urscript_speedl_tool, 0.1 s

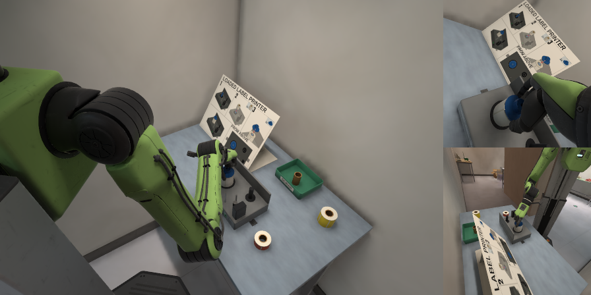R 25 745 660, 12 99 -6, 43 0 90, 33, tips 9 14 124, 17 80 126, 6 45 63, -10 43 56. Base. Camera 859, 1 68 73, 100 -1 0

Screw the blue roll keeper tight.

speedl(in_tool([0.000, 0.000, 0.000, -0.01, 0.10, 0.08]), a=5)
rq_move(207)
set_thumb([0.017, 0.012, -0.002])
set_index([0.000, 0.000, 0.000])
set_middle([0.000, 0.000, 0.000])
set_ring([0.000, 0.000, 0.000])
set_base([0.000, 0.000, 0.00])
